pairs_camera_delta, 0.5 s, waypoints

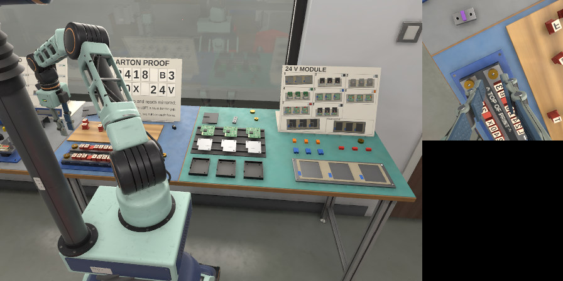R -581 -49 1152, 1 80 60, 28 -58 76, 31. Base. Camera 746, -2 -81 -59

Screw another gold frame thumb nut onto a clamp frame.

position x=+0 y=-17 z=-13 rotation rx=-0.2 ry=+0.1 rz=-0.1 | base forward=+0 left=+0 turn_left=+0.0
